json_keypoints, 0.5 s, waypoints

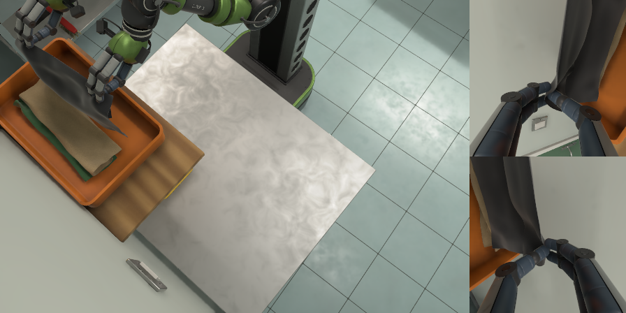R 732 -106 1354, 93 3 -37, 37 1 93, 0, tips 0 -6 144, 12 3 146, -12 4 146. L 720 104 1358, 93 4 -36, -36 -1 -93, 0, tips 0 8 145, 12 -3 146, -12 -4 146. Base. Camera 808 564 2141, -21 -19 -96, -66 75 0
{"right": {"points": [621.0, -110.5, 1399.0, 728.5, -106.4, 1344.8, 736.0, -106.2, 1363.3], "thumb": [0.0, -6.3, 144.1], "index": [11.5, 3.5, 145.8], "middle": [-11.5, 4.0, 146.3]}, "left": {"points": [608.1, 99.9, 1401.8, 716.2, 104.2, 1349.0, 723.5, 104.4, 1367.6], "thumb": [0.0, 7.9, 144.6], "index": [11.5, -3.4, 146.0], "middle": [-11.5, -3.6, 145.8]}, "base": [0.0, 0.0, 0.000]}

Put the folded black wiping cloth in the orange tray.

{"right": {"points": [736.3, -109.2, 1362.4, 817.7, -106.6, 1273.6, 831.3, -106.1, 1288.3], "thumb": [0.0, 16.1, 131.3], "index": [11.5, -14.7, 135.7], "middle": [-11.5, -15.4, 135.7]}, "left": {"points": [726.6, 100.4, 1362.6, 807.5, 104.2, 1273.5, 821.1, 104.7, 1288.1], "thumb": [0.0, -15.6, 130.2], "index": [11.5, 15.6, 135.5], "middle": [-11.5, 14.8, 135.5]}, "base": [-0.2, -0.2, 0.000]}
